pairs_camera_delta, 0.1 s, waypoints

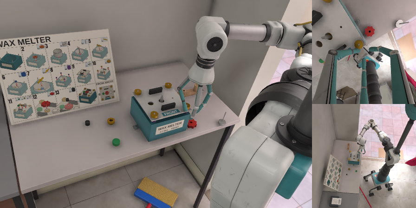R 127 28 983, -13 76 64, 82 44 -36, 34, tips 0 -20 198, 22 12 199, -22 13 200. Base. Camera 753, 13 -76 -64

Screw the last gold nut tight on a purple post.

position x=-13 y=-21 z=+22 rotation rx=+0.0 ry=+0.0 rz=+0.1 grip=+5 thumb thumb_x=+0 thumb_y=-7 thumb_z=+1 index index_x=-1 index_y=+0 index_z=+0 middle middle_x=+0 middle_y=+0 middle_z=+0 | base forward=+0 left=+0 turn_left=+0.0
